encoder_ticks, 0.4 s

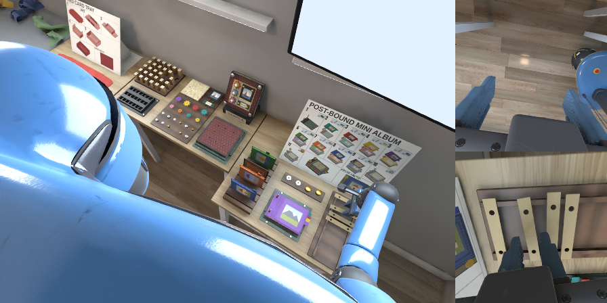R joints 6 14 70 1 -83 76, 518 -254 56, 2 2 -100, -99 -15 -2, 26. L joints 70 27 76 0 -103 -70, 258 698 200, 0 0 -100, 0 -100 0, 94. Torso joints 831. Base. Camera 85 35 938, 40 25 -88, 54 -84 0
2111,2207,2840,2061,1109,2912,26,2842,2352,2917,2048,875,1254,94,831,0,0,2048

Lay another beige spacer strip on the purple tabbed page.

2105,2222,2820,2046,1101,2929,26,2842,2353,2916,2048,875,1254,94,831,0,0,2048
